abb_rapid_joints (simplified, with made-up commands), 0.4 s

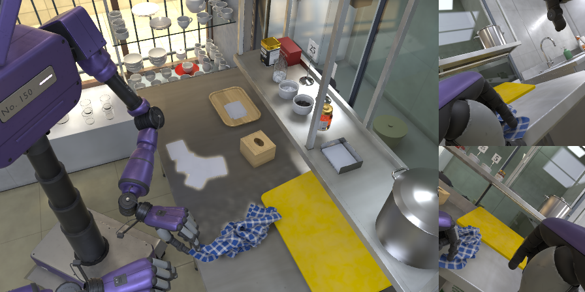R joints 59 61 -88 110 -3 -8 72, 742 -226 175, 37 37 -85, 60 60 52, 36, tips 26 39 218, 26 125 219, 11 76 130, -17 71 116, -37 68 105. L joints 28 15 -79 91 -49 -76 106, 726 0 13, 66 -9 -75, -75 -22 -63, 14, tips 27 -54 217, 27 -112 220, 11 -76 130, -17 -70 115, -37 -69 104. Torso joints 670. Camera 1171 -641 1476, -29 62 -73, 91 42 -1
T_ROB_R: MoveAbsJ [59.1,61.0,-88.4,110.5,-3.1,-8.2,71.6], v10, fine, tool0;
T_ROB_R: g_MoveTo 35.6;
T_ROB_R: Set_thumb [26.3,38.8,217.9];
T_ROB_R: Set_index [26.5,125.3,219.1];
T_ROB_R: Set_middle [10.9,75.8,130.0];
T_ROB_R: Set_ring [-17.3,70.5,115.7];
T_ROB_R: Set_little [-37.4,68.4,104.5];
T_ROB_L: MoveAbsJ [27.7,15.0,-78.5,91.5,-49.2,-76.2,106.0], v10, fine, tool0;
T_ROB_L: g_MoveTo 13.6;
T_ROB_L: Set_thumb [26.7,-54.1,217.4];
T_ROB_L: Set_index [27.3,-111.7,219.6];
T_ROB_L: Set_middle [10.9,-76.0,129.8];
T_ROB_L: Set_ring [-17.2,-70.4,115.4];
T_ROB_L: Set_little [-36.9,-68.6,104.1];
Set_torso [670.3];

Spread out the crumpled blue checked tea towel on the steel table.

T_ROB_R: MoveAbsJ [59.2,61.0,-88.4,110.5,-3.0,-8.2,71.6], v10, fine, tool0;
T_ROB_R: g_MoveTo 35.7;
T_ROB_R: Set_index [26.0,125.3,219.0];
T_ROB_R: Set_middle [10.8,76.3,130.0];
T_ROB_R: Set_ring [-17.3,70.7,116.0];
T_ROB_R: Set_little [-37.0,68.4,104.6];
T_ROB_L: MoveAbsJ [28.1,14.7,-78.9,91.7,-48.8,-76.8,105.8], v20, fine, tool0;
T_ROB_L: g_MoveTo 3.7;
T_ROB_L: Set_thumb [25.9,-58.7,217.4];
T_ROB_L: Set_index [27.5,-101.9,219.6];
T_ROB_L: Set_middle [10.5,-75.5,129.9];
T_ROB_L: Set_ring [-17.4,-71.2,115.7];
T_ROB_L: Set_little [-36.1,-68.4,104.5];
